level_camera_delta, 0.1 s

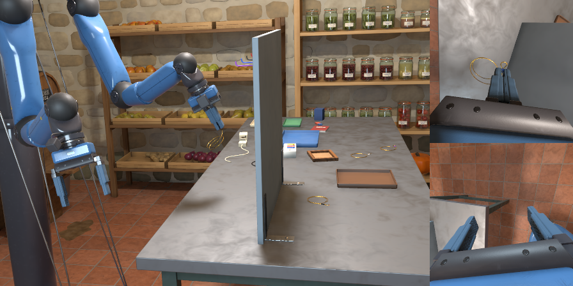R -332 411 1209, 23 94 -26, -97 23 -5, 94. L -2 346 1672, 44 90 -1, 89 -44 -11, 4. Base. Camera 1394, -1 24 97, 100 5 0

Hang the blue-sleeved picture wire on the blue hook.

R500500500 L503467462513521492496 B500500500
